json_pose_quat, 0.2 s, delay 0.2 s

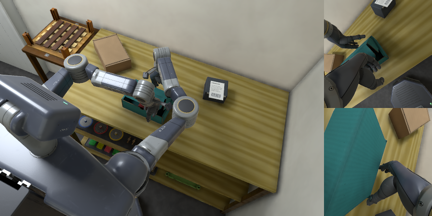R 615 -98 101, -6 -53 -85, 33 79 -52, 96, tips 15 -12 123, 21 105 124, 4 106 125, -12 107 122, -28 104 102. L 415 -129 137, -33 1 -94, -94 3 33, 27, tips 15 -25 124, 21 -68 125, 4 -67 125, -13 -69 122, -28 -71 109. Base. Camera -64 -339 1053, 50 17 -85, 42 -91 7
{"right": {"position": [0.615, -0.098, 0.101], "rotation": [0.018, 0.169, 0.946, -0.276], "gripper": 0.096, "thumb": [0.015, -0.012, 0.123], "index": [0.021, 0.105, 0.124], "middle": [0.004, 0.106, 0.125], "ring": [-0.012, 0.107, 0.122], "little": [-0.028, 0.104, 0.102]}, "left": {"position": [0.415, -0.129, 0.137], "rotation": [0.118, 0.686, -0.708, -0.122], "gripper": 0.027, "thumb": [0.015, -0.025, 0.124], "index": [0.021, -0.068, 0.125], "middle": [0.004, -0.067, 0.125], "ring": [-0.013, -0.069, 0.122], "little": [-0.028, -0.071, 0.109]}, "base": [0.000, 0.000, 0.000]}

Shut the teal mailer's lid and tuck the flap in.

{"right": {"position": [0.603, -0.087, 0.112], "rotation": [-0.008, 0.296, 0.905, -0.304], "thumb": [0.016, -0.011, 0.124], "index": [0.022, 0.108, 0.123], "middle": [0.004, 0.107, 0.125], "ring": [-0.013, 0.107, 0.122], "little": [-0.028, 0.104, 0.103]}, "left": {"position": [0.419, -0.129, 0.117], "rotation": [0.057, 0.696, -0.714, -0.056], "gripper": 0.029, "index": [0.021, -0.069, 0.125], "middle": [0.004, -0.070, 0.125], "little": [-0.028, -0.070, 0.109]}}
